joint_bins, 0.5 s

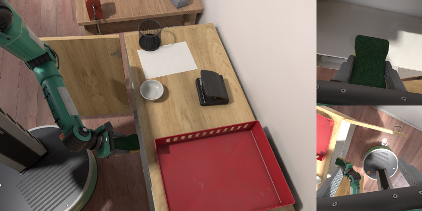R joints 113 4 -89 74 -68 99 -108, 573 80 1312, 0 0 -100, 0 -100 0, 110. L joints -24 12 -10 115 -37 -77 78, 366 367 758, 38 60 -71, 84 -54 0, 57. Torso joints 738. Camera 653 220 1663, -31 36 -88, 70 71 4

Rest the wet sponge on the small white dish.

128 128 128 128 128 128 128 255 135 119 128 182 121 72 98 130 129
